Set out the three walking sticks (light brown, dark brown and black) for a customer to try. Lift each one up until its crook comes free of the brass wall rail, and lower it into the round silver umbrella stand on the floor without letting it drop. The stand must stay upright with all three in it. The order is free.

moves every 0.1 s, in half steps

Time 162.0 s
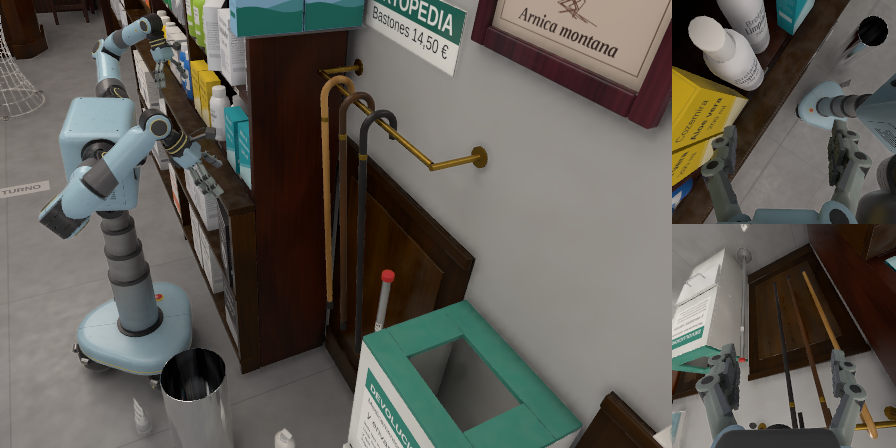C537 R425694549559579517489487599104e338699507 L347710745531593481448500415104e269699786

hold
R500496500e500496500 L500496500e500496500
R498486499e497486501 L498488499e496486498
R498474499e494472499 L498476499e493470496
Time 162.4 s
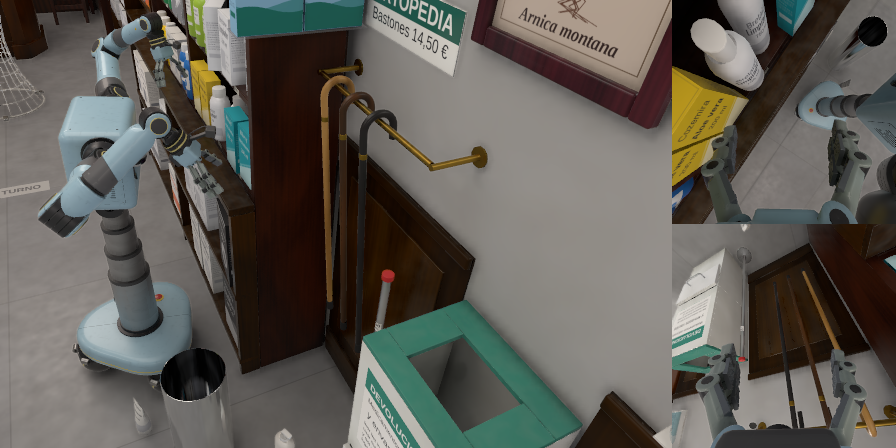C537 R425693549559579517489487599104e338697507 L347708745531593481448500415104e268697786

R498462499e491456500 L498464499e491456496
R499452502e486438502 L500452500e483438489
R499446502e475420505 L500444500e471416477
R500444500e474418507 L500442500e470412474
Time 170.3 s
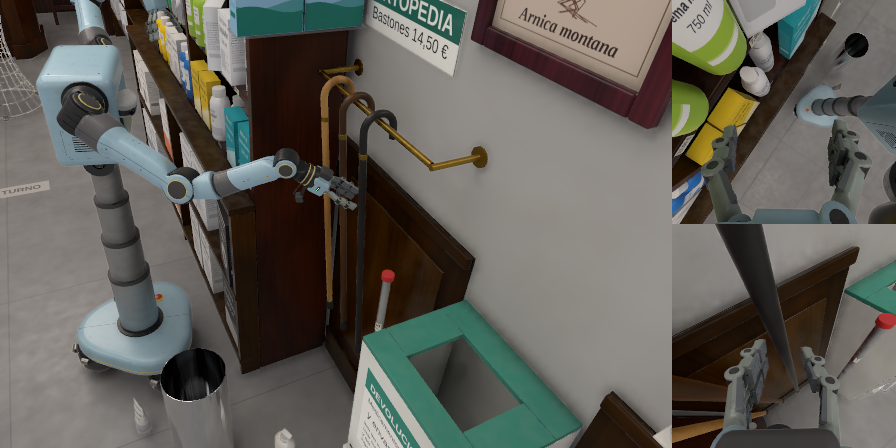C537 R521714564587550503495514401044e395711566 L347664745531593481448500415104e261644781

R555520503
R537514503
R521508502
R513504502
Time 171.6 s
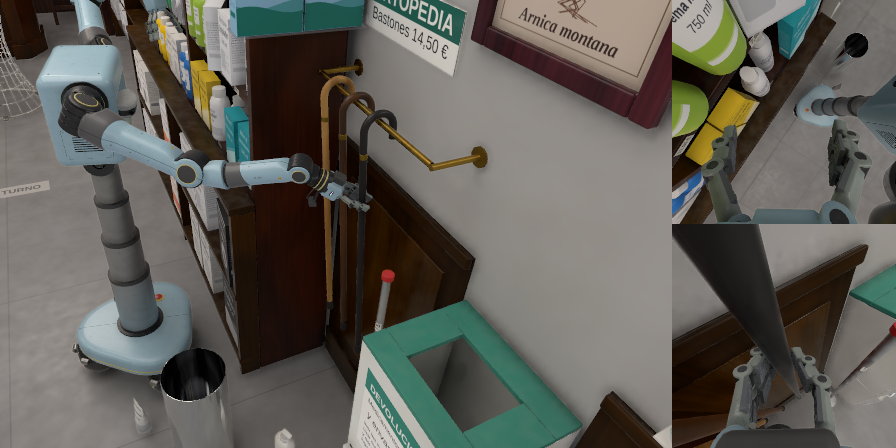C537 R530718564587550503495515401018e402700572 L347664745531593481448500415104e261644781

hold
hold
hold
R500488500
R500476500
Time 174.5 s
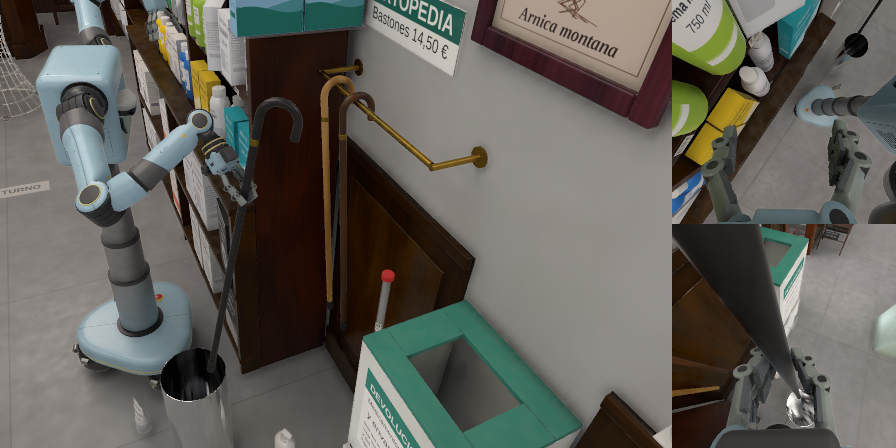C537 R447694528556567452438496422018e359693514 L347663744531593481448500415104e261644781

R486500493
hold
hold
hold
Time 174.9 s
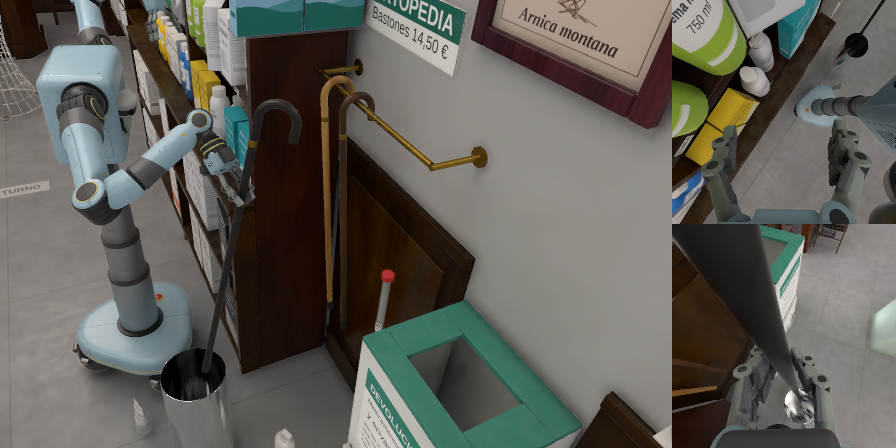C537 R446694527555568451437495422018e357691513 L347664744531593481448500415104e261644781

R498508499
R498522499500502500500
R496546496502504501500
R495566493504506502500
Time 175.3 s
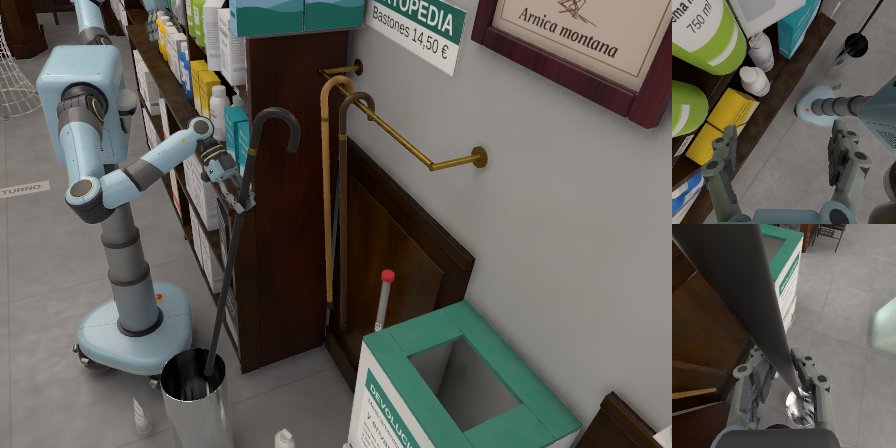C537 R446699527555568451436496423018e354688511 L347664745531593481448500415104e261644781

R492588489504508504500
R491604487504510504500
R489612486504510504500
R487612485505510503500
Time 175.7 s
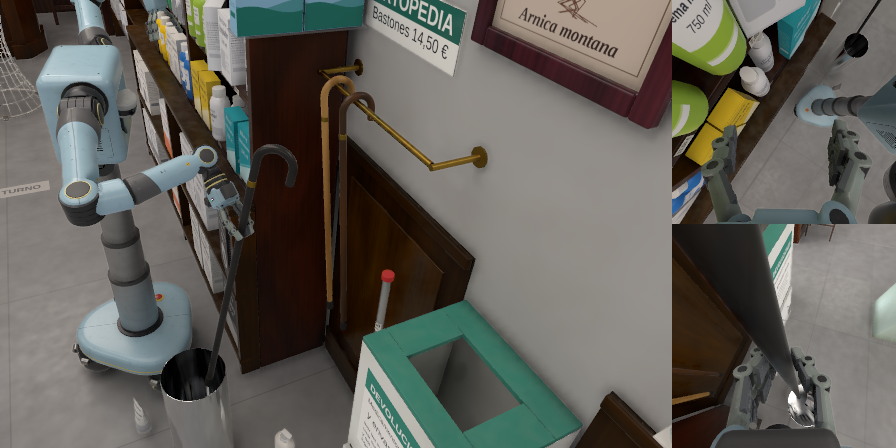C537 R445724524551569449431498428018e350690509 L347664744531593481448500415104e261644781

R486610484505510503500
R483610485505510503500
R483610485506510505500
R482610482507512504500
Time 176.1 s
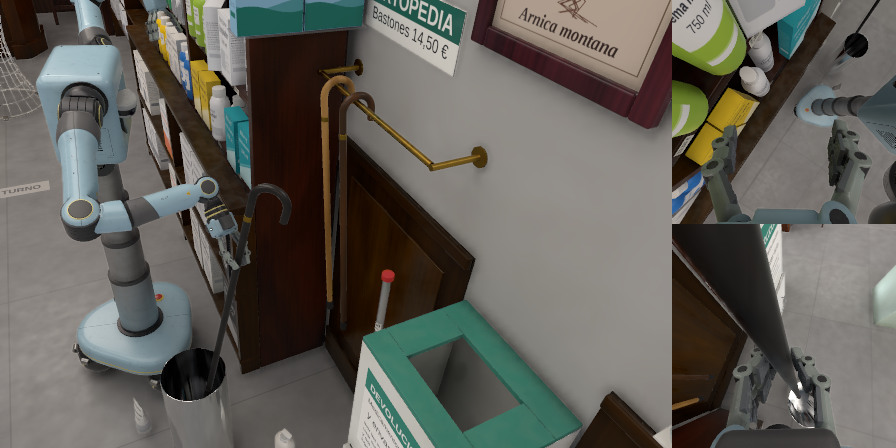C537 R442748520546572447425499433018e345705513 L347663744531593481448500415104e261644781

R480610481505512503500
R479608480505510503500
R477608479505510503500
R476606477505510503500
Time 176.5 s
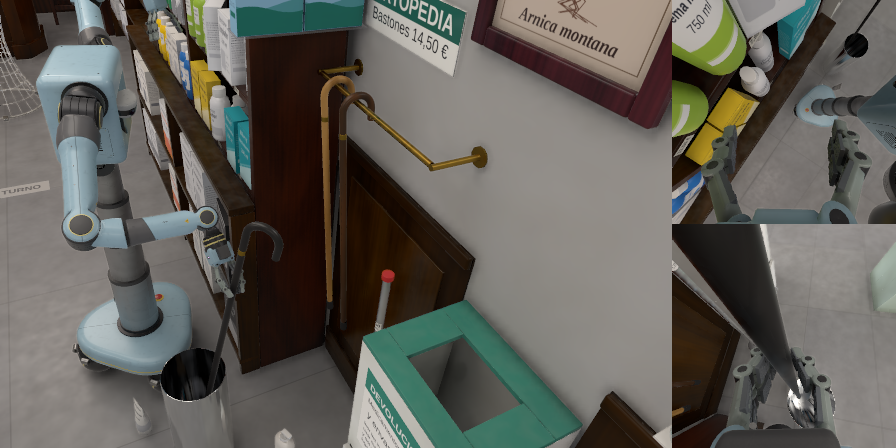C537 R437771515541573446420501440018e339720520 L347663744531593481448500415104e261644781

R474606476505510503500
R472606475505510503500
R472606475505510503500
R471604472505510503500
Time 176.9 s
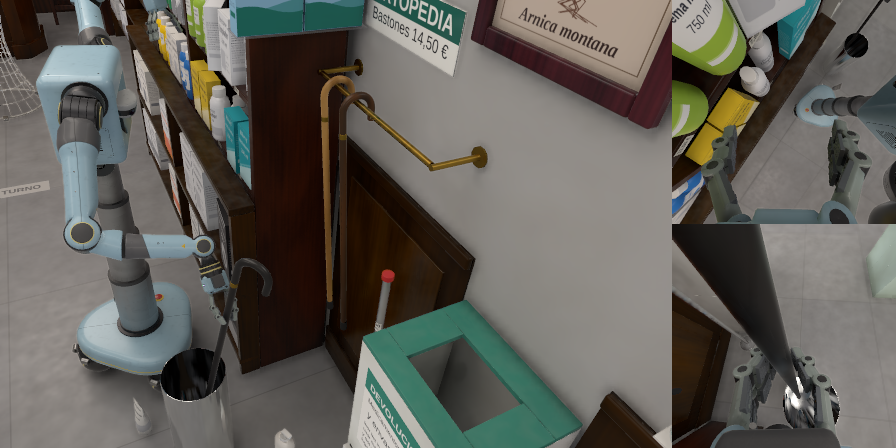C537 R433792511537575445417501445018e334731528 L347663744531593481448500415104e261644781

R470604471505510503500
R468602471505510503500
R466602470505510503500
R464600469506510501500
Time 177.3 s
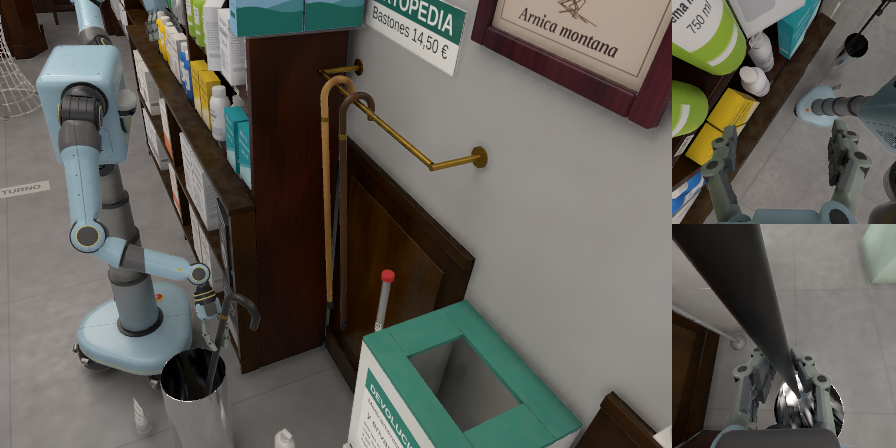C537 R425817504532577445412502452018e334738536 L347663744531593481448500415104e261644781

R464598469506510501500
R464594469504510502500
R470578471503508504500
R476562477504506502500
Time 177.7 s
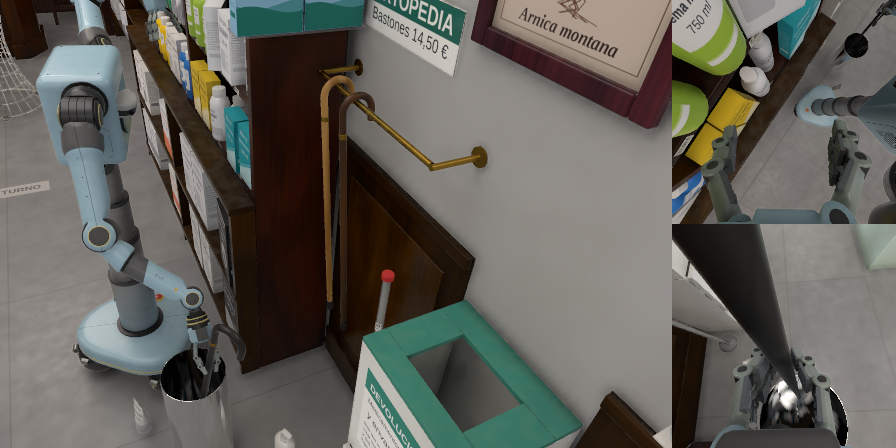C537 R417836498528579445410503457018e338743544 L347663744531593481448500415104e261644781

R486540484504504502500
R491522491502504501500
R497506496
hold
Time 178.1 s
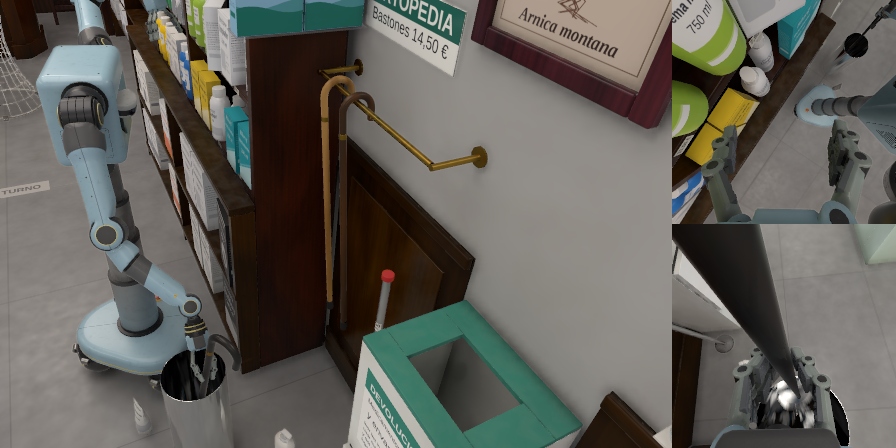C537 R416841496527579445409503459018e342744547 L347663744531593481448500415104e261644781

hold
hold
hold
R500500500
R500504500
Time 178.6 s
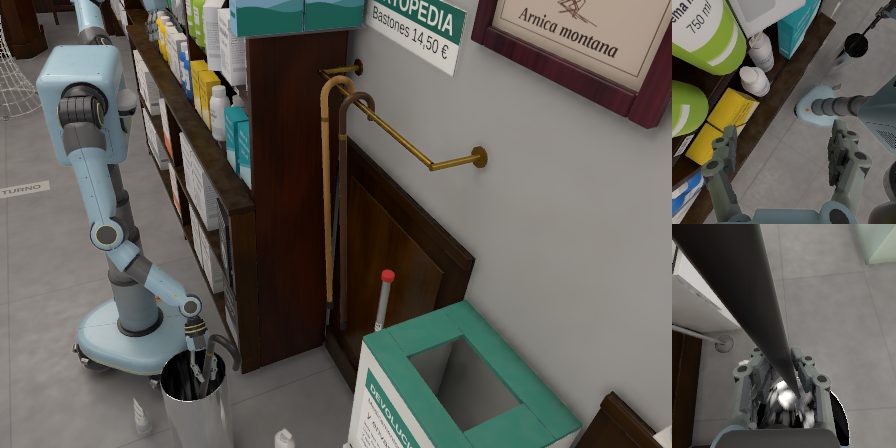C537 R416841496527579445409503459018e343744547 L347664744531593481448500415104e261644781

R499510502
R500510500
R500510500
R500508500
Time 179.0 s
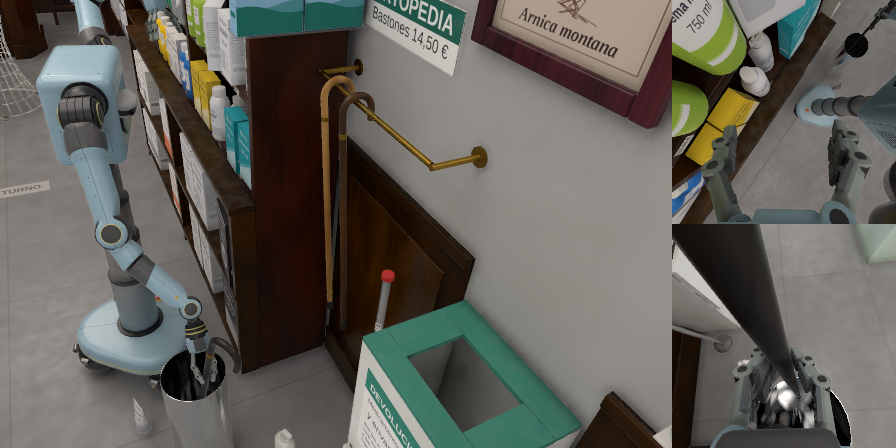C537 R416844496527579445409503459018e345744549 L347664745531593481448500415104e261644781

R500498500
hold
hold
hold
hold
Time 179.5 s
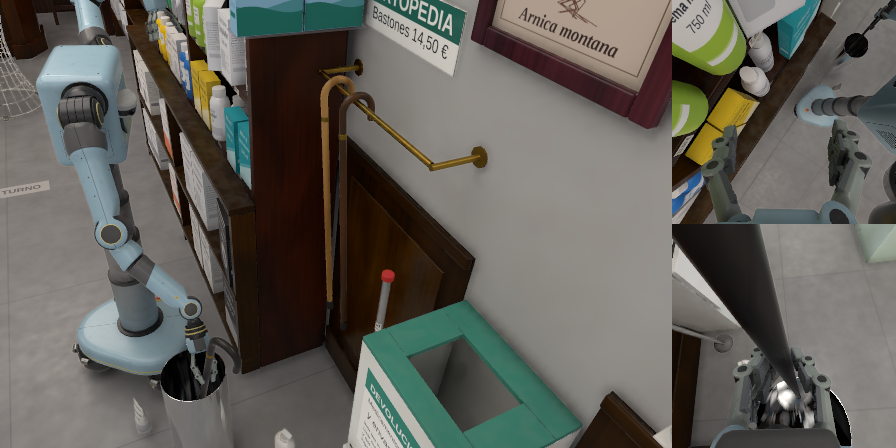C537 R416843496527579445409503459018e345744549 L347664744531593481448500415104e261644781

hold
R499498502500500500531
R500500500
hold
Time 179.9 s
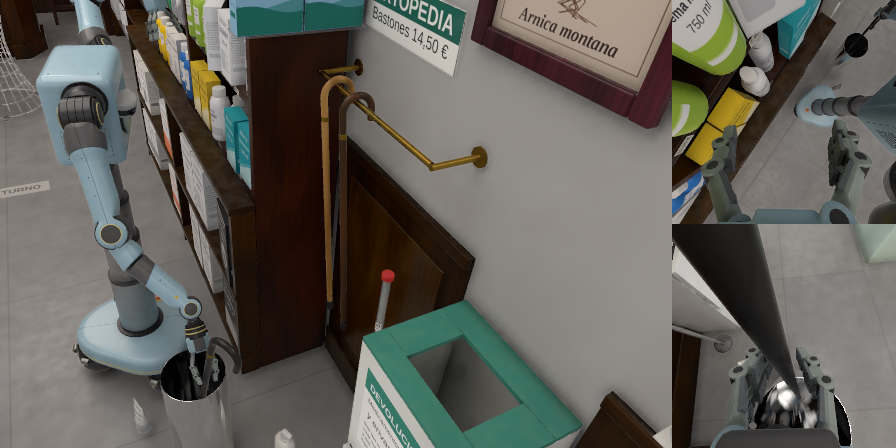C537 R416843496527579445409503459039e345744549 L347664745531593481448500415104e261644781

hold
hold
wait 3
R499500502
hold
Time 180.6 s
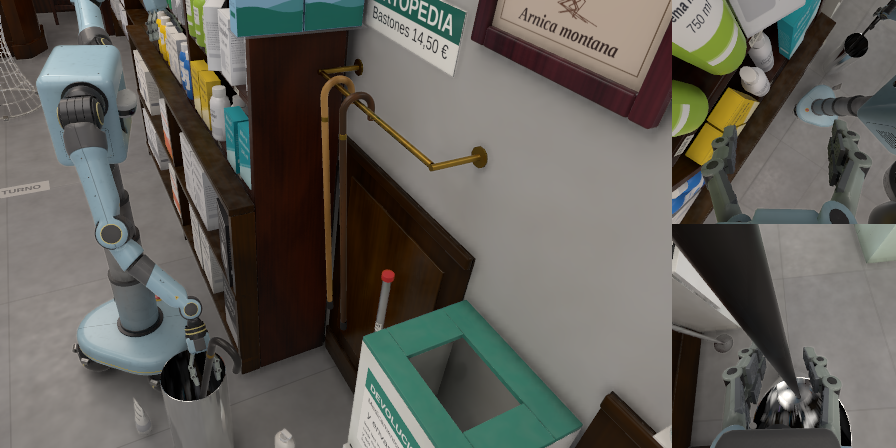C537 R416843496527579445409503459050e346744549 L347664745531593481448500415104e261644781

hold
hold
R498494504
R497488510
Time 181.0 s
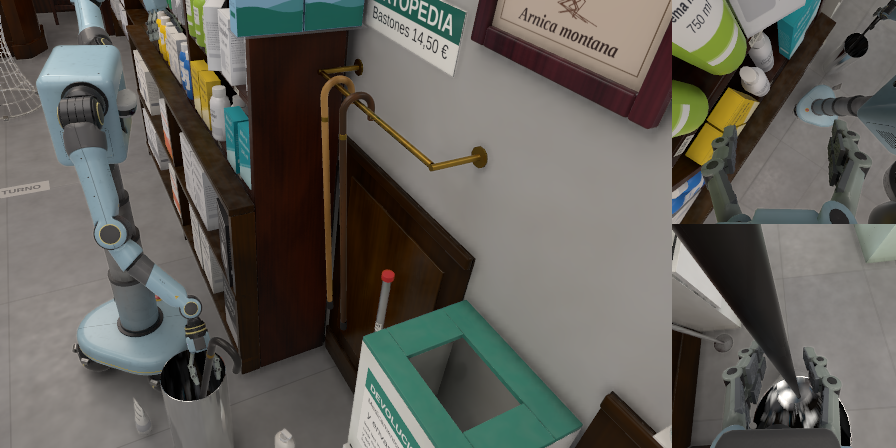C537 R416843496527579445409503459050e345744549 L347664745531593481448500415104e261644781

R496476518
R495462529500498500500
R501442543500496500500
R512426557499494497500
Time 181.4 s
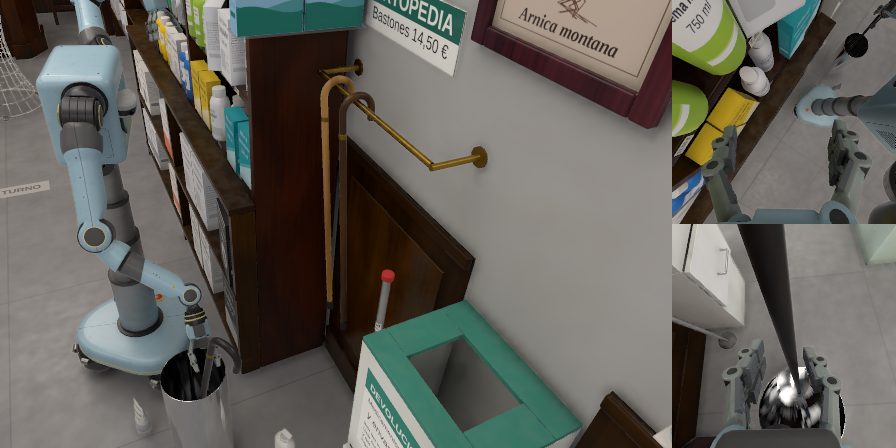C537 R415833504528579446409503458050e335744544 L347664744531593481448500415104e261644781

R525418566499492497500
R535416569499490497500
R547418568500488496500
R552422566500488496500
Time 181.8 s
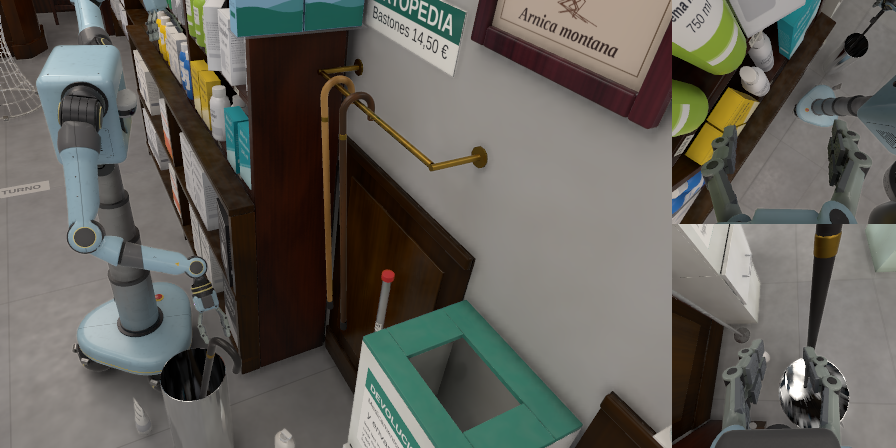C537 R423816518534578448413505451050e329742541 L347664745531593481448500415104e261644781

R558424563500488496500
R564424565500486496500
R566428564498486495500
R568428561498486495500
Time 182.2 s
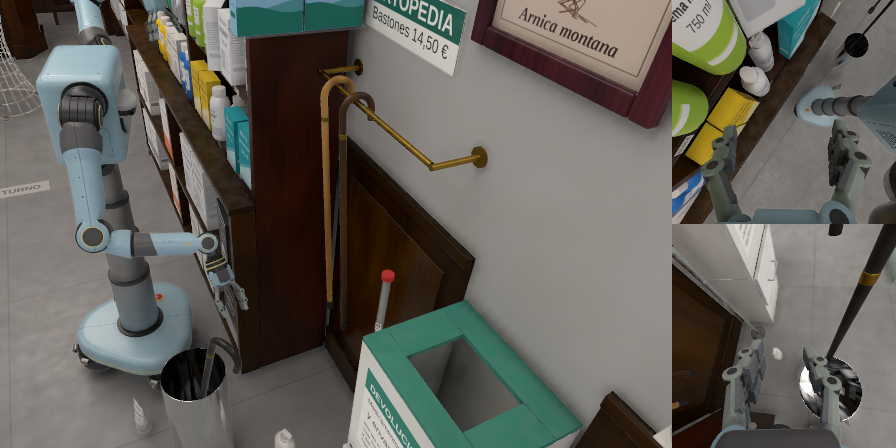C537 R436800531542576451418508443050e333744544 L347664745531593481448500415104e261644781

R569430559498486495500
R571430560500484496500
R570430562500484496500
R566428560499484493500
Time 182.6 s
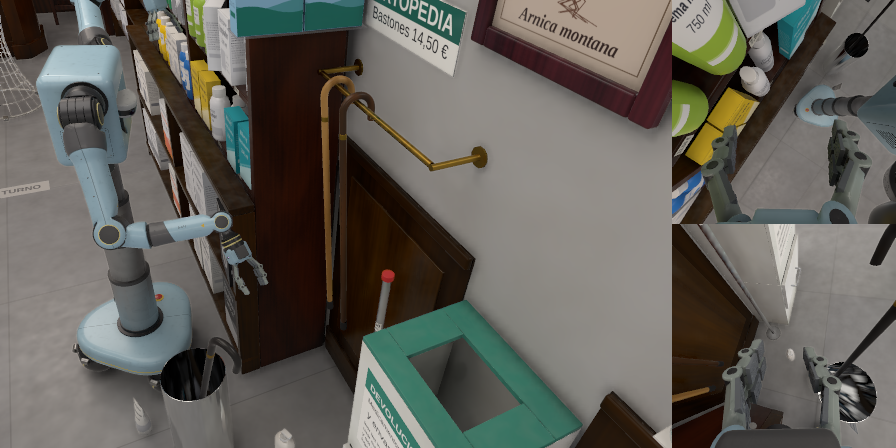C537 R451786544550575455426510434050e343746551 L347664745531593481448500415104e261644781

R564426559499482493500
R563424558499480493500
R563422558499480493500
R561420557499480493500
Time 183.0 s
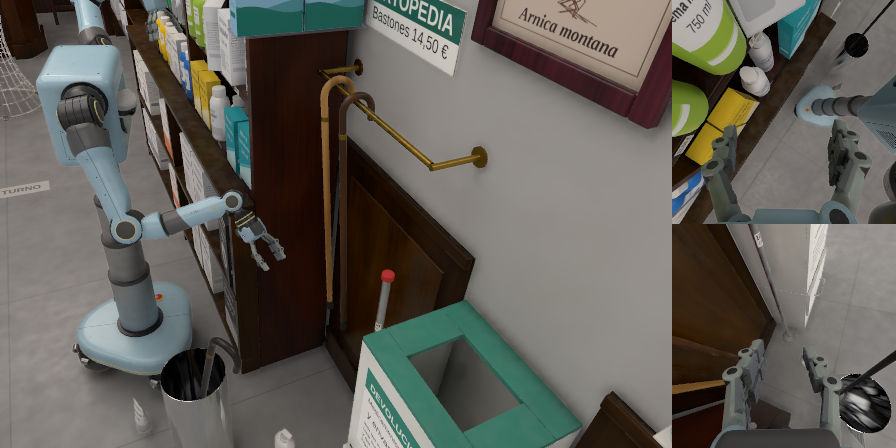C537 R462772554558572461435512425050e353746558 L347664745531593481448500415104e261644781

R561418557499478493500
R558416558499476493500
R555416556499476493500
R553414555499476493500
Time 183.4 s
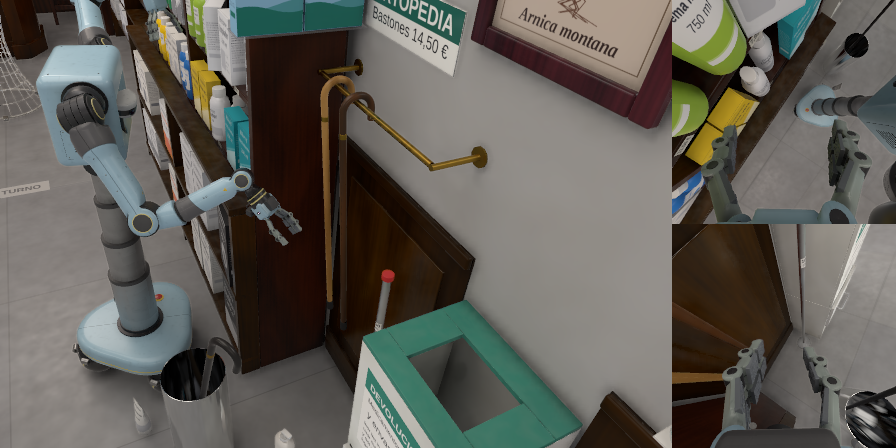C537 R476752568568568472450515414050e364743565 L347664745531593481448500415104e261644781

R551414554500474491500
R551412554498474490500
R549410554498472490500
R548410555499472493500
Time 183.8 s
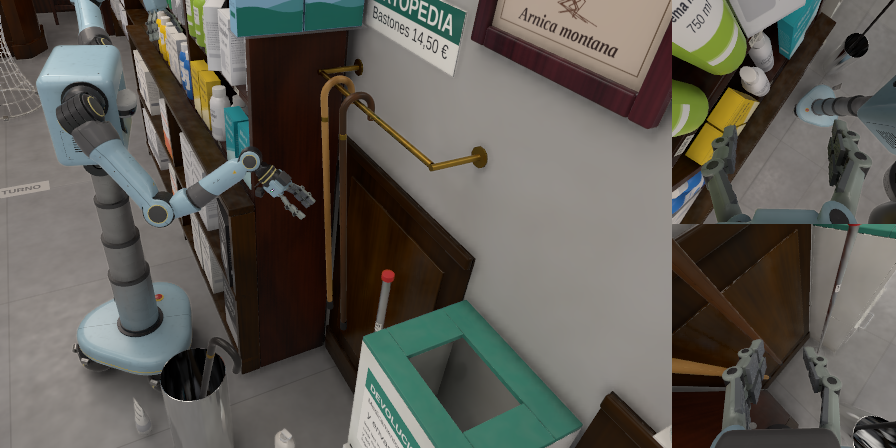C537 R487733579576563485469516406050e375738571 L347664745531593481448500415104e261644781

R545410554499472493500
R542414550500474491500
R535424542500476491500
R528438534499480493500
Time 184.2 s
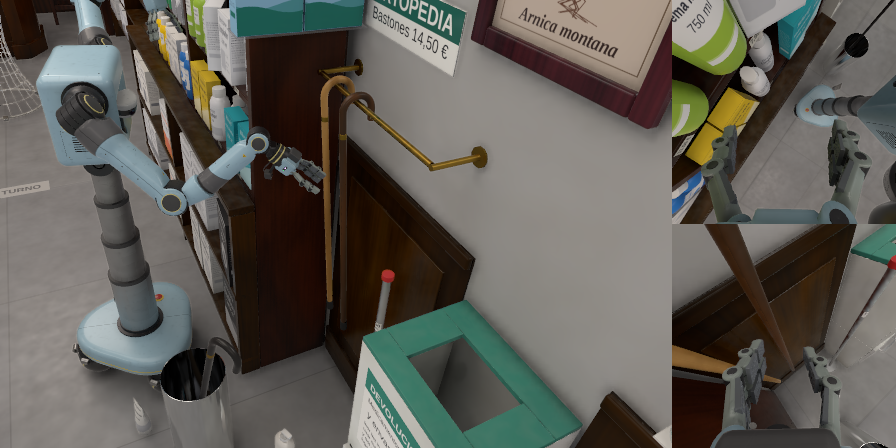C537 R494718589580560497485516402050e385730576 L347664745531593481448500415104e261644781

R518456522500486496500
R511474514
R504488506
R501496503500498500500
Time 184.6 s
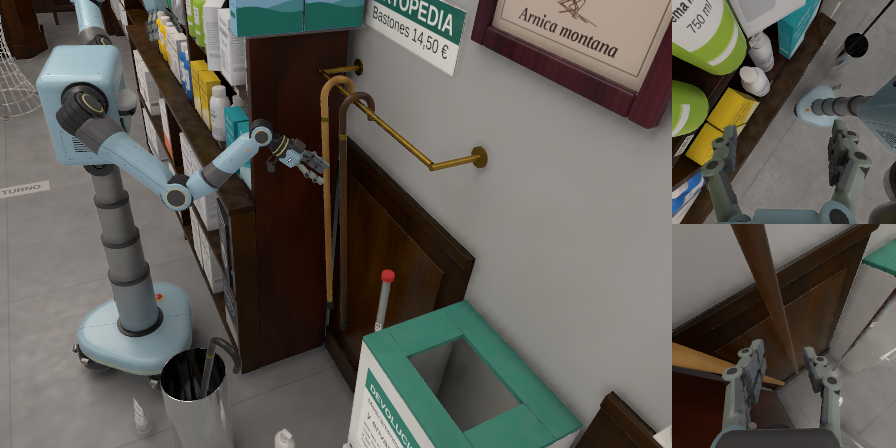C537 R497711592581558503491516402050e388726578 L347664745531593481448500415104e261644781

hold
R499500497
R501500498500500500494
R509506500
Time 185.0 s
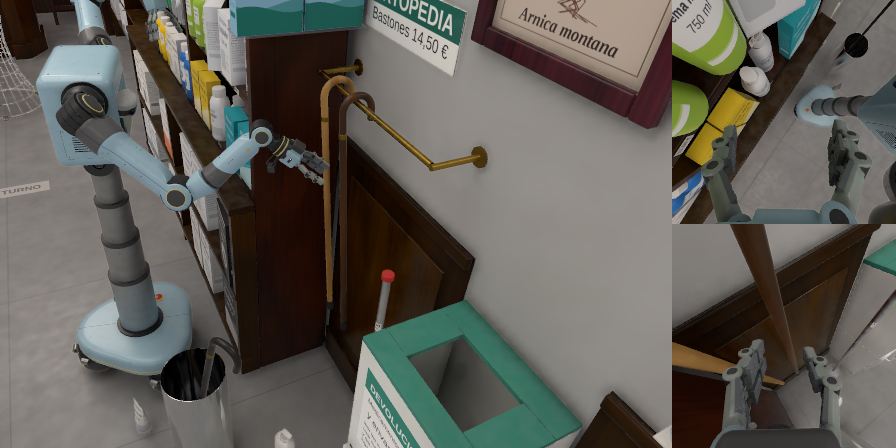C537 R498711592581558503492516402046e388726578 L347664745531593481448500415104e261644781

R524512501
R547524501
R565534499
R570538499
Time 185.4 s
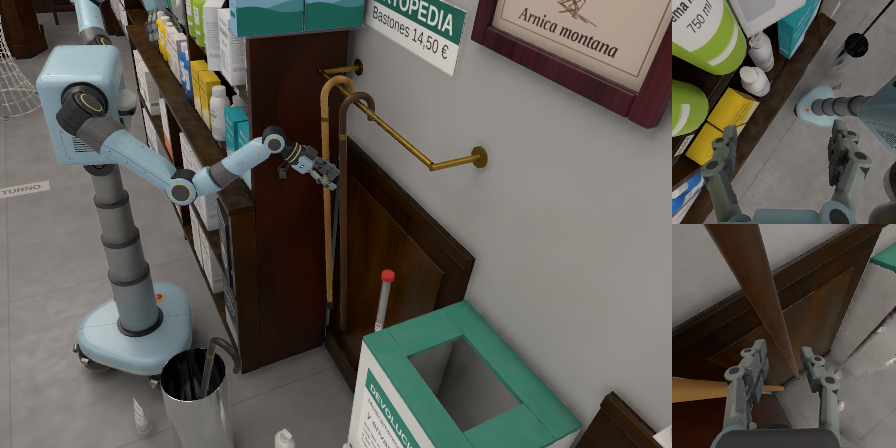C537 R506716592581559503492516402044e391722580 L347664745531593481448500415104e261644781

R564532501
R546522503
R527512500
R512506499
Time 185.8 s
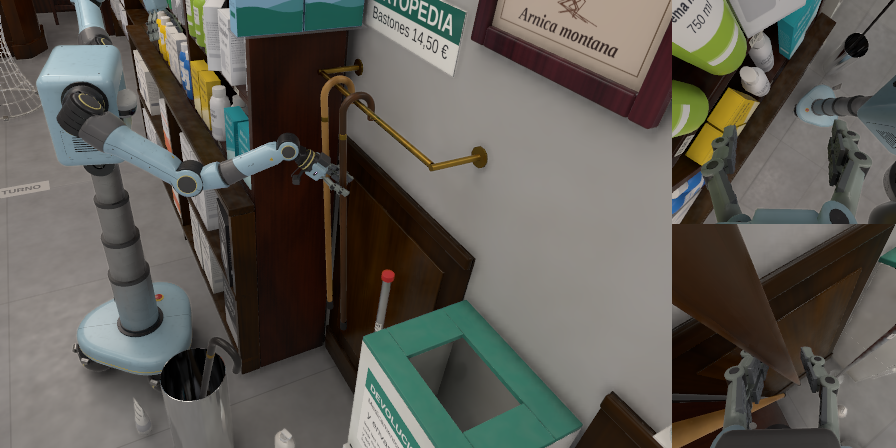C537 R517722593581559503492516402044e396716584 L347664745531593481448500415104e261644781

hold
hold
R498498499501502498460
R498498499501502498460
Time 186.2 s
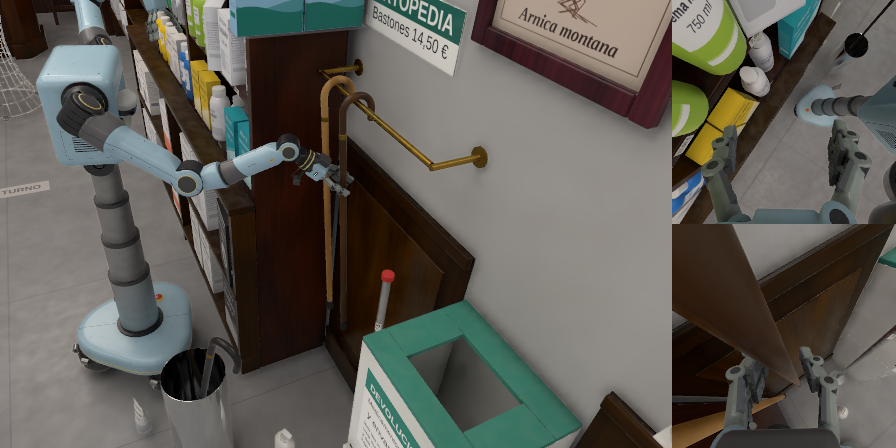C537 R517722592581558503492516402036e396716584 L347664745531593481448500415104e261644781

R500500500500500500460
hold
hold
hold
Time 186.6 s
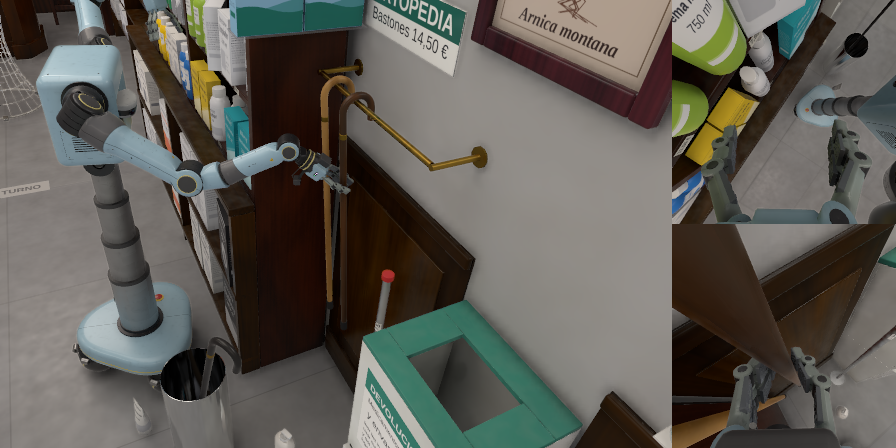C537 R517722593581558503492516402018e396716584 L347664745531593481448500415104e261644781

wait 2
R498490499
R500476500
R500450500
R500430500
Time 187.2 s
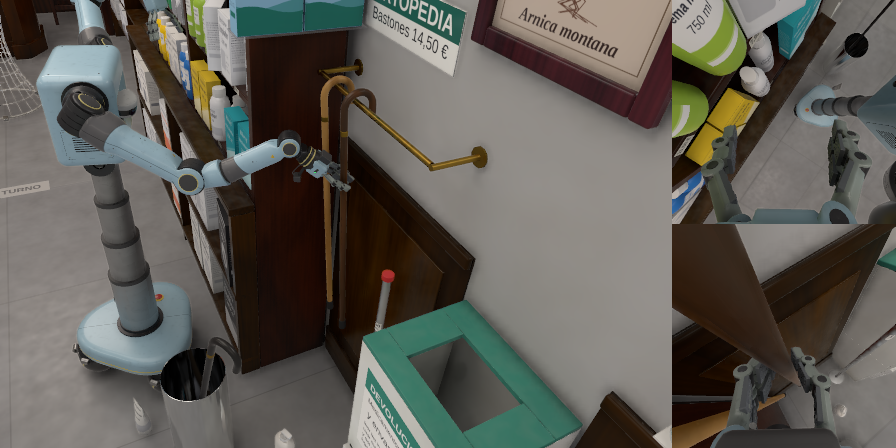C537 R517719592581559503492516402018e397714584 L347664744531593481448500415104e261644781

R498420499
R496422498
R494438495
R491456487
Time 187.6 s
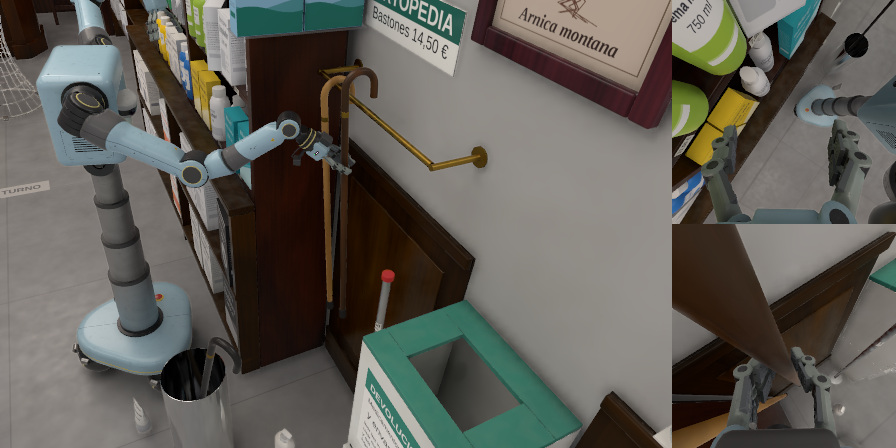C537 R517703592581559503492516402018e401708584 L347664745531593481448500415104e261644781

R481468466
R470476445
R458486423
R448490412498502499500
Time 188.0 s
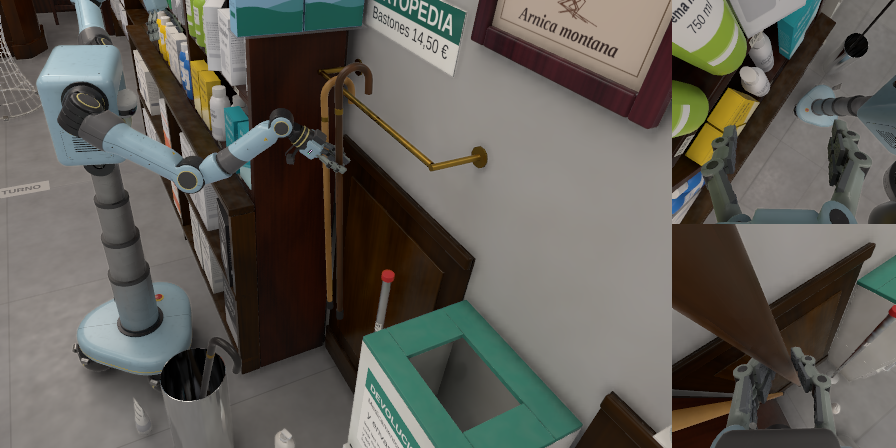C537 R511698582581558503492517402018e399709575 L347664745531593481448500415104e262644781

R433494411497508501500
R419494420498514504500
R410496430497518505500
R403494438497520505500
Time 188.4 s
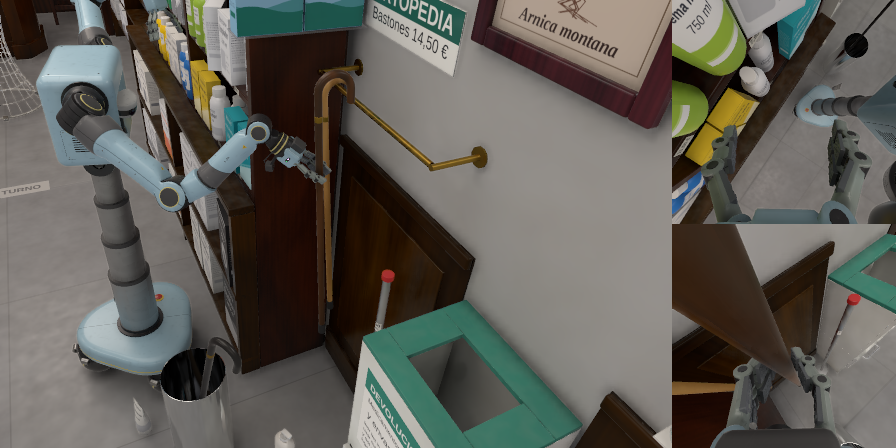C537 R498697566580560498485516403018e390715558 L347664744531593481448500415104e262644781

R399496443496524507500
R397496446497526510500
R396496448496526509500
R397496446496528509500
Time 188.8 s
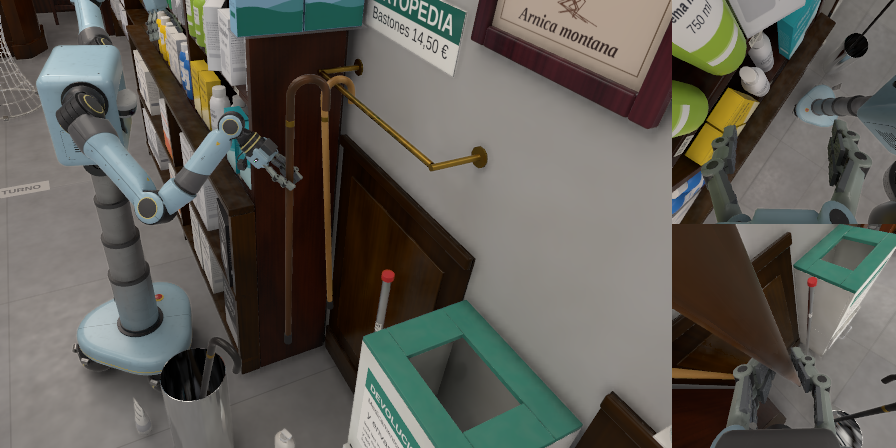C537 R474696553574565482466513407018e380715542 L347664745531593481448499415104e261644781

R398500440495530511500
R402502433495530515500
R408504429495530515500
R415504429495530515500
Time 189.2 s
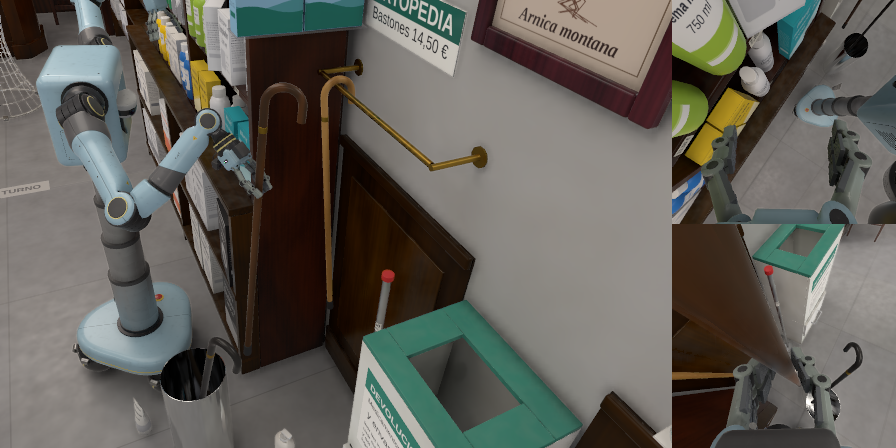C537 R454697540562571466446507416018e367705524 L347664744531593481448500415104e262644781

R429504436495528515500
R445504444493522514500
R464504460496516509500
R479502476497510505500
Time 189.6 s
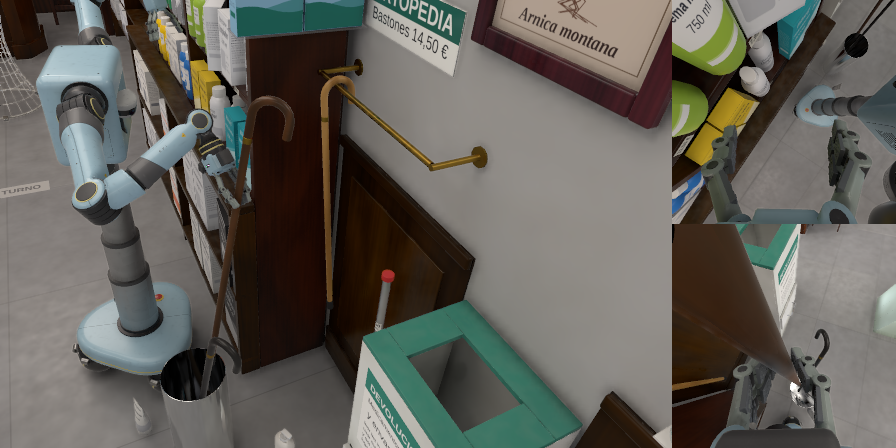C537 R443698529549574455433500426018e356689512 L347664744531593481448500415104e262644781

R487500489
hold
hold
hold
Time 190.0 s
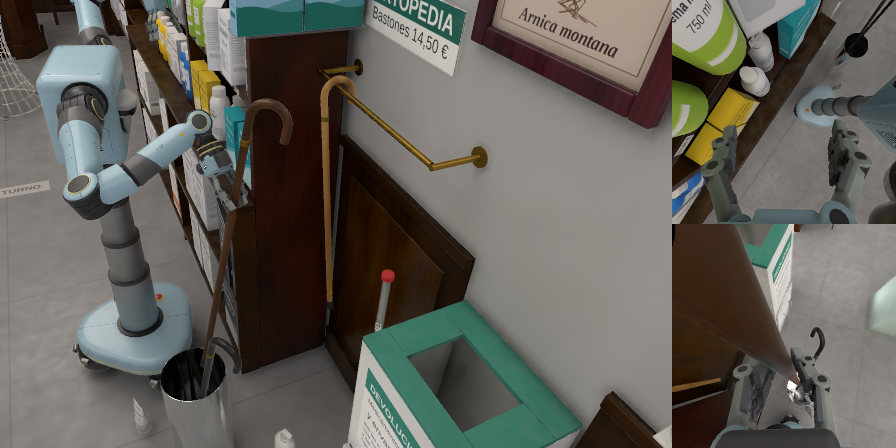C537 R441698527548575454432499427018e354685510 L347664744531593481448500415104e261644781

R499508502
R498522504
R496546509
R494568513
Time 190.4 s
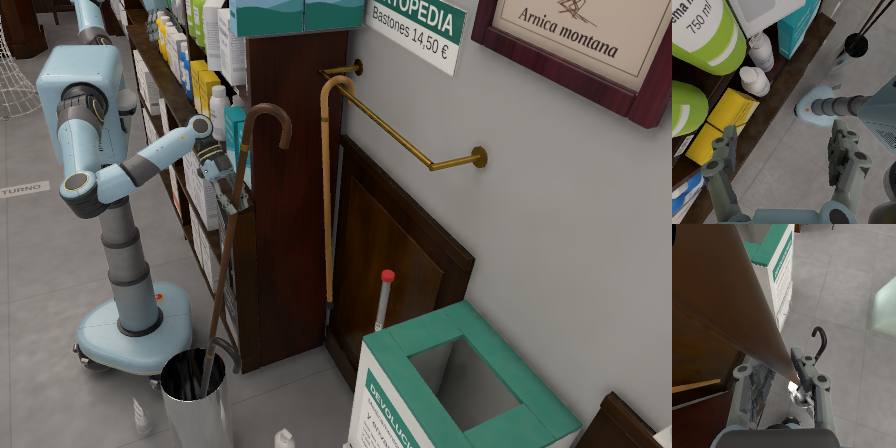C537 R441703528548574454431499427018e352683509 L347664744531593481448500415104e261644781

R494590513
R491604513
R490612511
R490614511504498502500
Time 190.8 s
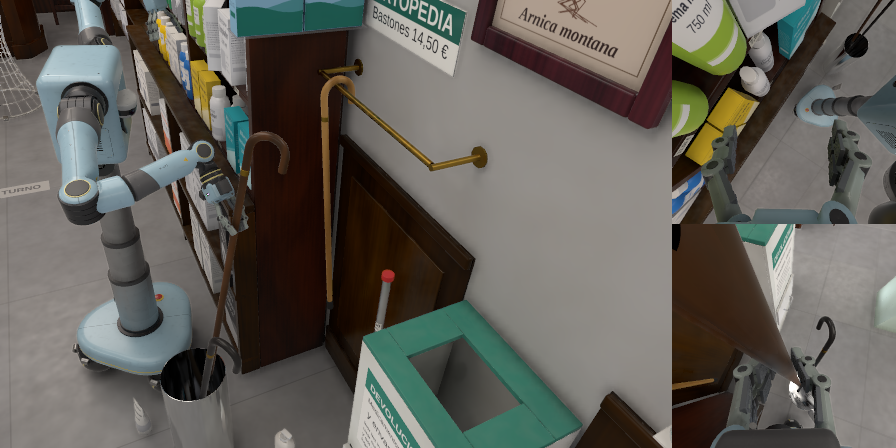C537 R440725531548574453432499427018e350691509 L347664745531593481448500415104e261644781

R491614509
R489612508
R490614506504500502500
R489614504
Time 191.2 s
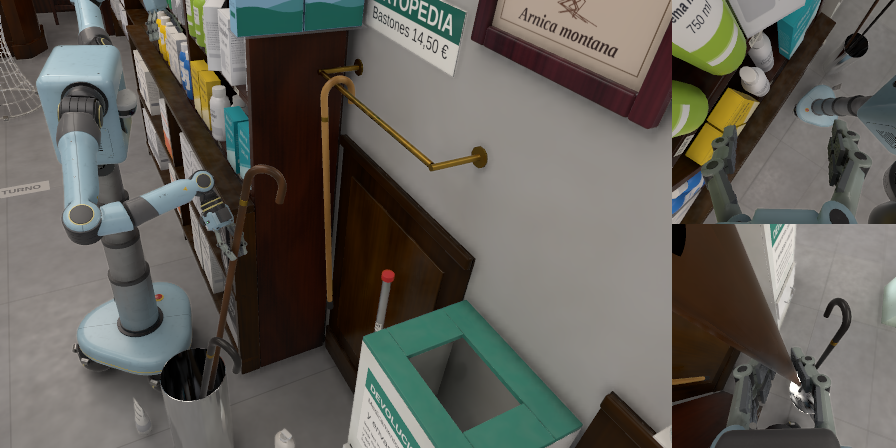C537 R439746532549574454432499426018e343712516 L347663744531593481448500415104e261644781

R489614499504498502500
R488614496
R487612494
R486612493504500502500
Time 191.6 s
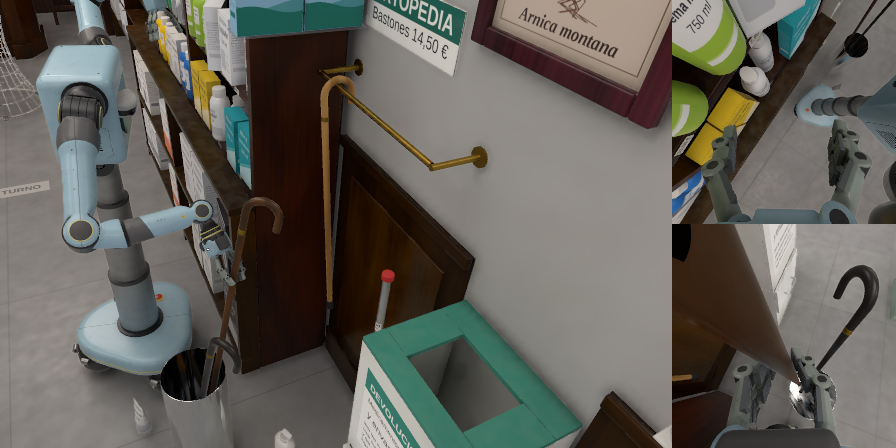C537 R436771531549575455433499426018e334729526 L347663744531593481448500415104e261644781

R487612489504498502500
R487612487
R486612484
R485612481504498502500
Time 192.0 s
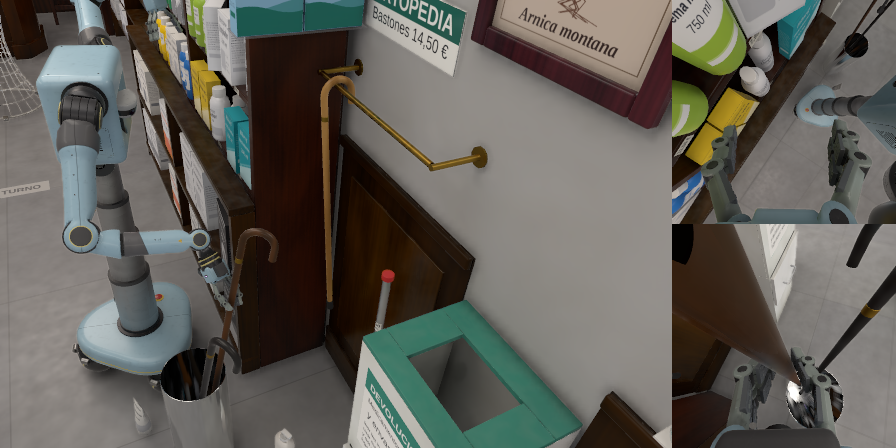C537 R433799529549575456434500425018e329739536 L347663744531593481448500415104e261644781

R486610479
R485608477
R486604475502498501500
R486598475
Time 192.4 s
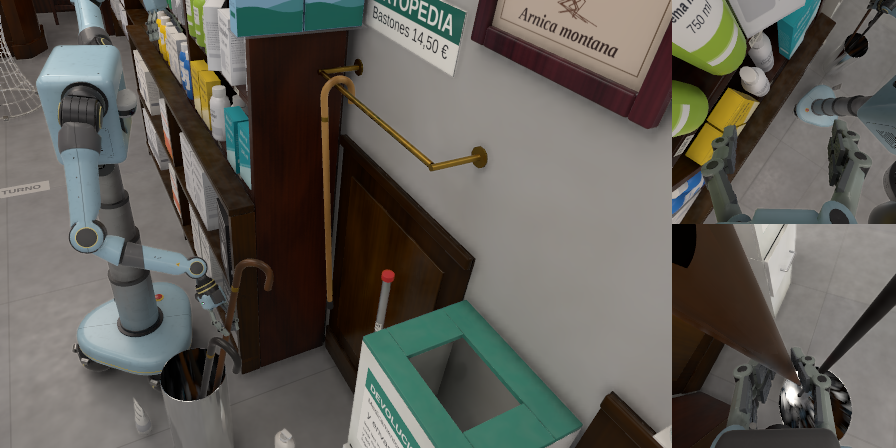C537 R430822524550575458435500424018e329745545 L347663744531593481448500415104e261644781

R487582476
R490568479
R493550483
R496536487502500501500
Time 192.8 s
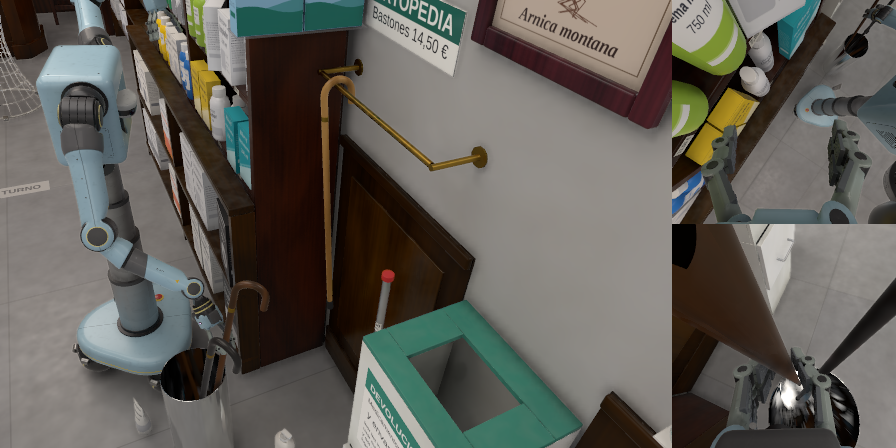C537 R427838520550576458436501424018e334748551 L347663744531593481448500415104e261644781

R498520490
R498512495
R499504497
hold
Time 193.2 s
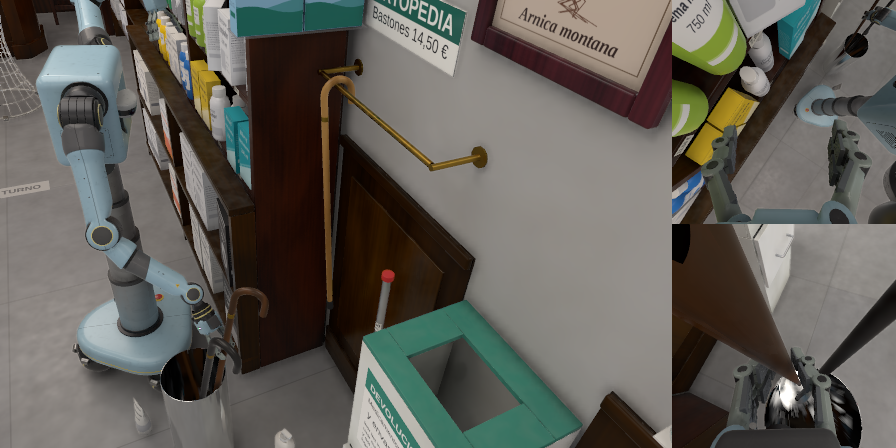C537 R427842519550576459436501423018e336748552 L347664745531593481448500415104e261644781

hold
hold
R501502498500500500531
R501500498
hold
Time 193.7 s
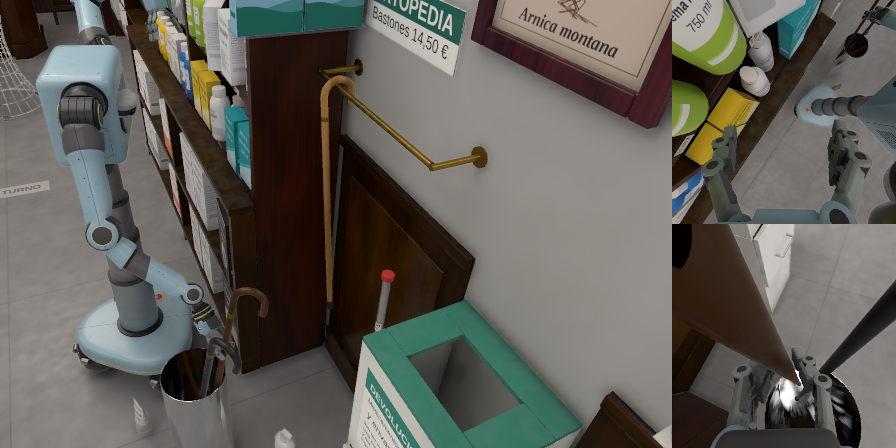C537 R427842519550576459436501423026e337748552 L347664745531593481448500415104e261644781

hold
hold
hold
hold
hold
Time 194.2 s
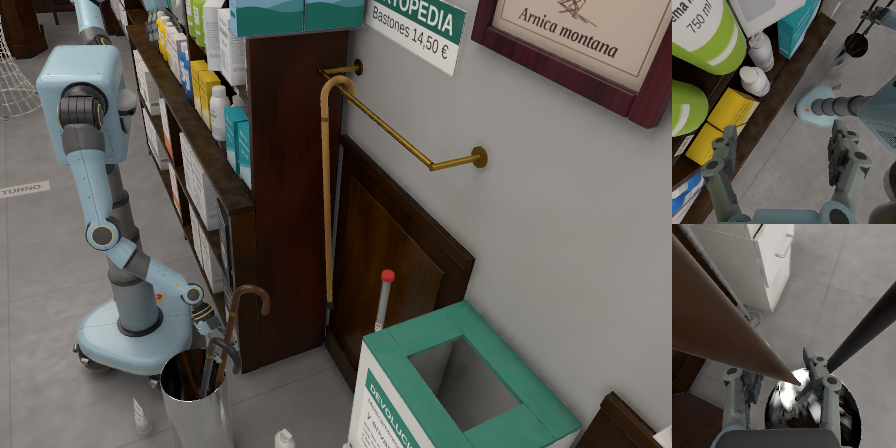C537 R427842519550576459436501423050e337748552 L347664745531593481448500415104e261644781

R496494504
R491486509
R485470517
R482452527500496500500
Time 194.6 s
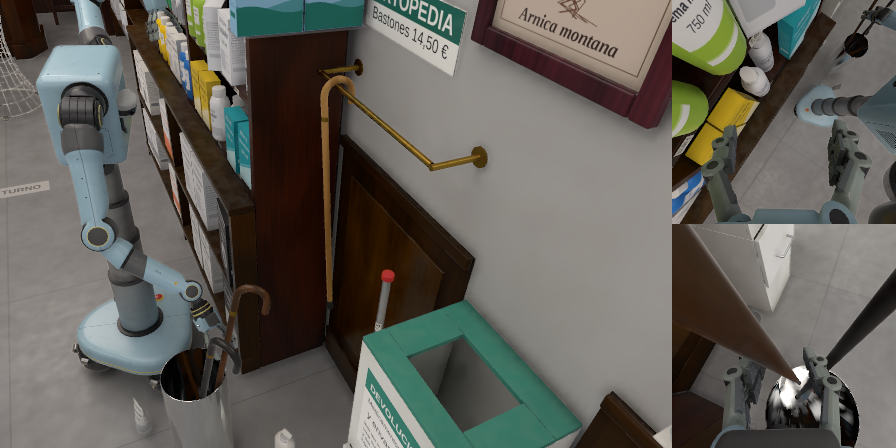C537 R426840520550576459436501424050e332748550 L347664745531593481448500415104e261644781

R483434543501494498500
R489418557501490498500
R502412568501488498500
R514412570502484496500
